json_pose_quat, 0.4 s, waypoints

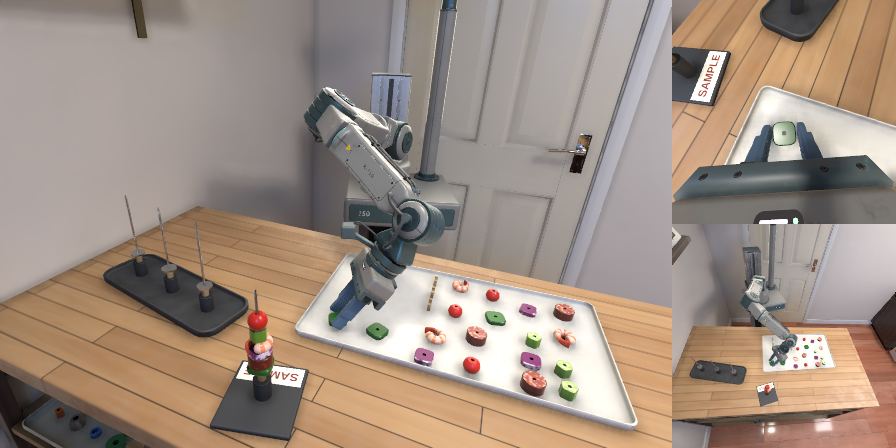R 688 -112 21, 9 -57 -82, -99 -15 0, 36. Camera 1259 -88 471, -90 -5 -42, -7 100 3
{"arm": {"position": [0.688, -0.112, 0.021], "rotation": [0.195, 0.722, -0.624, 0.229], "gripper": 0.036}}

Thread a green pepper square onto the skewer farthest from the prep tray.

{"arm": {"position": [0.679, -0.133, 0.071], "rotation": [0.197, 0.722, -0.622, 0.229], "gripper": 0.035}}
